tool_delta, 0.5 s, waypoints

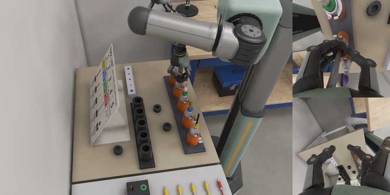R 75 816 1358, 0 100 -1, 99 0 -16, 30, tips 0 -24 145, 23 103 129, 0 23 147, -23 99 133. L 178 944 993, 9 100 -2, -99 9 14, 35, tips 0 24 144, 23 -16 145, 0 -30 147, -23 -19 145. Base. Camera 1951, 1 74 67, 100 -1 0

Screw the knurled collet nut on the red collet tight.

R500500500500500500499t500500500i500499500m500500500r500504496 L496498500499511625485t500481493i500503499m500520495r500506498 B500500500
